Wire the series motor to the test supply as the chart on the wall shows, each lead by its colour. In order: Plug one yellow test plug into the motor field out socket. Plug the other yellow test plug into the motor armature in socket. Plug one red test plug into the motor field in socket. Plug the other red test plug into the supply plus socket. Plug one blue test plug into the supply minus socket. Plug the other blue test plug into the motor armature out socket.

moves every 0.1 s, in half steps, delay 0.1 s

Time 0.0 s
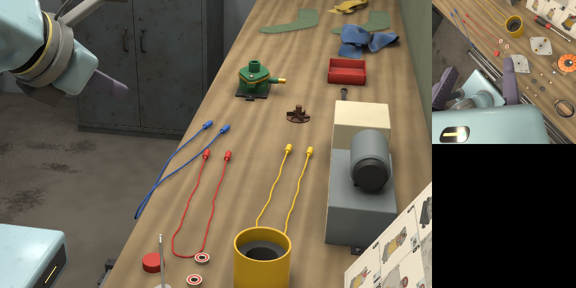C527 R478556402551562559565518426072e397516430

hold
B500505500
B500516500
B500531500
B500545500
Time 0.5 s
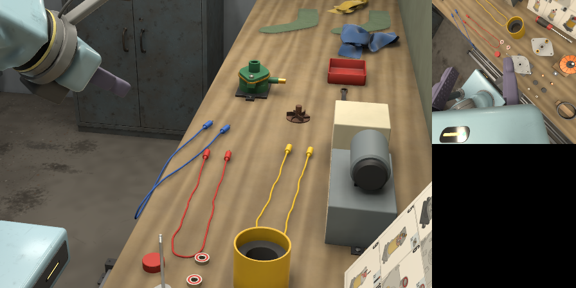C527 R479556406551562560565518426072e397516433

B500553500
B500554500
B500551500
B500543500
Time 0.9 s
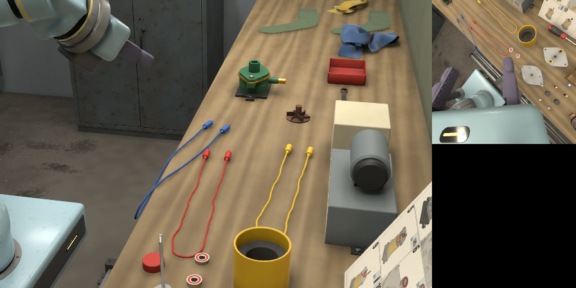C527 R483556428551562560565518426072e401516453

B500529500
B500513500
hold
hold
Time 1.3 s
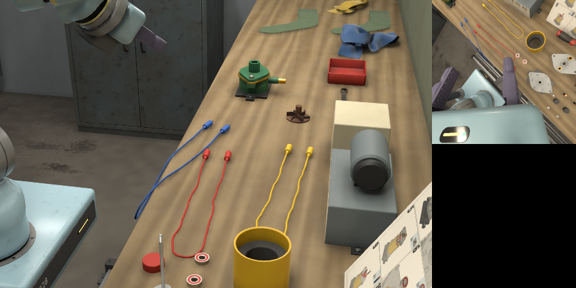C527 R485556439551562559565518426072e404516467

hold
hold
hold
R518508508500496500500
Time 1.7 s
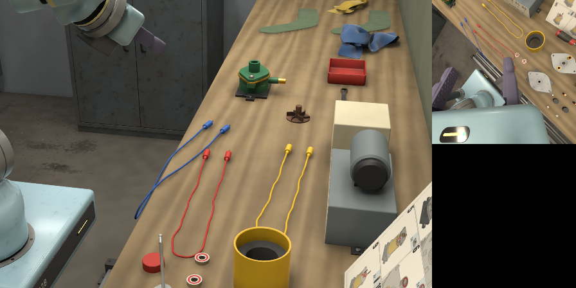C527 R485556438551562559565518426072e404516466

R540518518498494499494
R565530530496490498500
R580538541496486498492
R587544549496484498500
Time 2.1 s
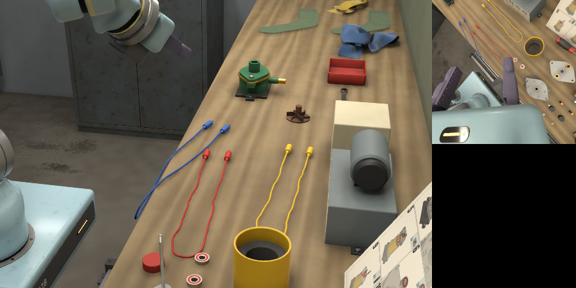C527 R493560442549562561568516429066e409517465

R587546555495486496497
R580546561495486496500
R576548564496486498496
R573550567496486498500
